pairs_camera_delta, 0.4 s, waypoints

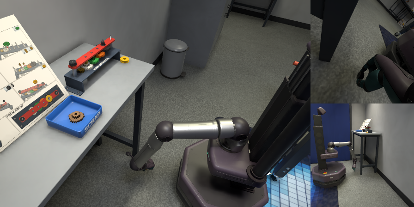R -64 444 1401, -10 73 68, 69 -44 57, 9, tips 14 31 124, 15 64 125, 7 45 63, -10 43 56, -22 42 51. Base. Camera 1357, 10 -73 -68

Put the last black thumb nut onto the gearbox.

position x=+63 y=-70 z=-108 rotation rx=+1.4 ry=-7.7 rz=-7.1 grip=-9 thumb thumb_x=+1 thumb_y=+11 thumb_z=-3 index index_x=+2 index_y=-11 index_z=-3 middle middle_x=+0 middle_y=+0 middle_z=+0 ring ring_x=+0 ring_y=+0 ring_z=+0 little little_x=+0 little_y=+0 little_z=+0 | base forward=+0 left=+0 turn_left=+0.0
